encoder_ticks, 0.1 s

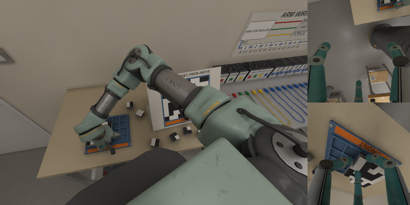R joints 89 0 -125 101 -137 79 -161, 447 17 55, 27 -10 -96, 34 94 0, 40, tips 0 -26 145, 26 12 146, -26 12 146. L joints -8 127 15 117 -82 93 -87, 354 384 407, 0 0 -100, 0 -100 0, 142, tips 0 82 147, 71 -41 147, -71 -41 147. Torso joints 490. Base. Head -31 50. Camera 92 -37 671, 55 -33 -77, -52 -86 0
3057,2047,631,3194,493,2946,216,40,0,-26,145,26,12,146,-26,12,146,1959,3497,2217,3380,1112,3106,1058,142,0,82,147,71,-41,147,-71,-41,147,490,0,0,2048,1695,2618

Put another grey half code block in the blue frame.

3050,2045,627,3188,489,2942,218,25,0,-26,145,21,12,145,-20,12,145,1959,3497,2217,3380,1112,3106,1058,142,0,82,147,71,-41,147,-71,-41,147,490,0,0,2048,1695,2618
